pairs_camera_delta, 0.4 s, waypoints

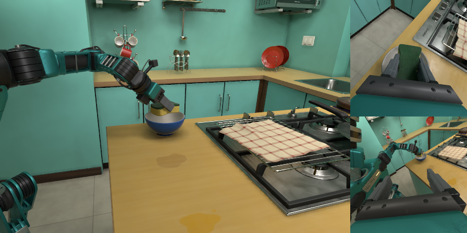R -275 -100 232, 17 -3 99, 97 16 -16, 94. L -37 -42 862, 54 48 69, 66 27 -70, 48. Camera 1272, 2 -94 -35

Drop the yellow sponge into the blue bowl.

R: position x=+0 y=+0 z=+0 | L: position x=+0 y=+38 z=+14 grip=-3
